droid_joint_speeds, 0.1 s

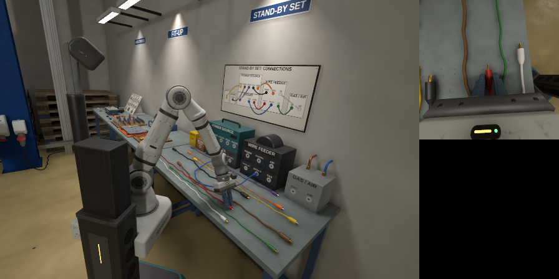R joints 62 19 132 -55 30 115, 177 -410 21, -28 -34 -90, -79 61 1, 19. Torso joints 439. Base. Camera -637 -457 616, 93 19 -31, 23 -97 7

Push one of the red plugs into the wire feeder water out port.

[-0.03, 0.03, 0.01, -0.06, -0.01, 0.09, 0.83, 0.000, 0.000, 0.000, 0.00]
